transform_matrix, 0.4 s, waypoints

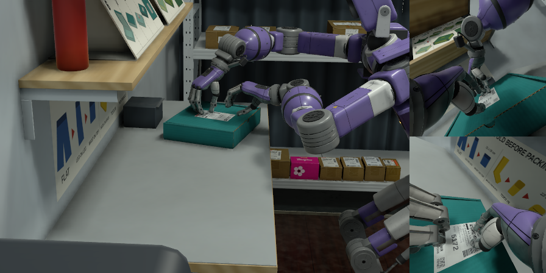R 644 -44 69, -2 4 -100, 87 50 0, 19, tips 15 29 124, 21 64 126, 4 63 125, -13 65 121. L 547 -7 90, 63 -23 -74, -70 26 -67, 24, tips 15 -27 124, 21 -66 125, 4 -66 125, -13 -67 122. Base. Camera 514 1906 655, 6 -94 -33, -100 -7 1
right matrix: -0.498 0.867 -0.025 0.644 0.866 0.499 0.041 -0.044 0.048 -0.001 -0.999 0.069; gripper: 0.019; thumb: 0.015 0.029 0.124; index: 0.021 0.064 0.126; middle: 0.004 0.063 0.125; ring: -0.013 0.065 0.121
left matrix: -0.348 -0.696 0.628 0.547 -0.937 0.260 -0.232 -0.007 -0.001 -0.670 -0.743 0.090; gripper: 0.024; thumb: 0.015 -0.027 0.124; index: 0.021 -0.066 0.125; middle: 0.004 -0.066 0.125; ring: -0.013 -0.067 0.122
base: 0.000 0.000 0.000

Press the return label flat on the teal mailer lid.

right matrix: -0.498 0.866 -0.042 0.644 0.866 0.499 0.039 -0.045 0.054 -0.017 -0.998 0.060; gripper: 0.027; middle: 0.003 0.078 0.130; ring: -0.013 0.065 0.122
left matrix: -0.317 -0.767 0.558 0.546 -0.949 0.255 -0.188 0.011 0.002 -0.588 -0.809 0.089; gripper: 0.029; thumb: 0.015 -0.025 0.124; index: 0.021 -0.069 0.125; middle: 0.004 -0.069 0.125; ring: -0.013 -0.070 0.122
